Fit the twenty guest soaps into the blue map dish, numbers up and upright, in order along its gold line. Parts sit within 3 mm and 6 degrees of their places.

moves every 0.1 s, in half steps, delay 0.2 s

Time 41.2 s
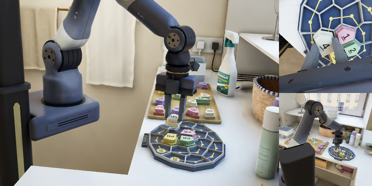C517 R531592475500600501589501455031e476484515

hold
hold
hold
hold
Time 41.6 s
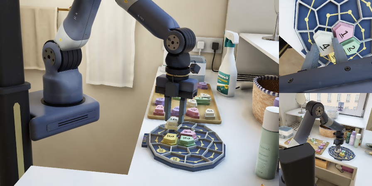C517 R531592475500600500589500455031e476484515

R499498504
hold
hold
hold
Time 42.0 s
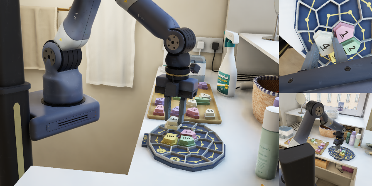C517 R531592476500600500589500455031e476484515

R498514502
R498528502
R500530500
R500522500
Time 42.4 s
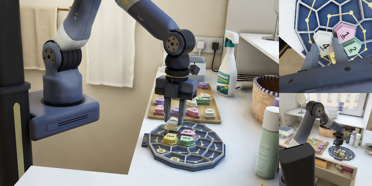C517 R531596476500600501589501455031e477485514

R498516502
R498510502
R500508502
R500506502500500500510
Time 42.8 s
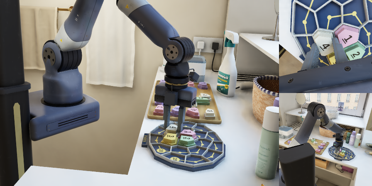C517 R531599475500600500589500455031e478486513

R500502502500500500503
hold
hold
hold
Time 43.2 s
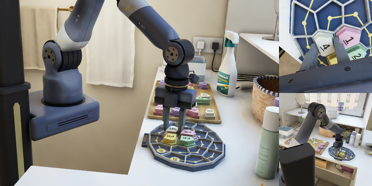C517 R531600476500600500589501455034e479487513

hold
hold
R498478500
R499458504500498498515
